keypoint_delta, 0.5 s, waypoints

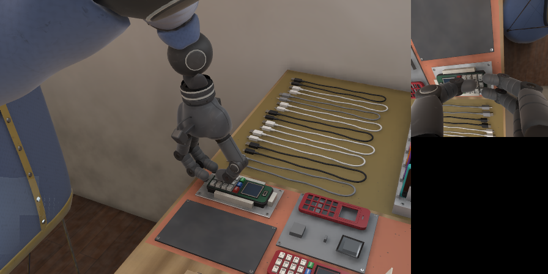R 25 543 748, 18 98 2, -78 13 61, 9, tips 0 -17 159, 15 15 160, -15 15 160. Camera 573, 0 52 86, 100 -1 0

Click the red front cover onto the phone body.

R605492477480501434479505533t500480503i500521503m500521503
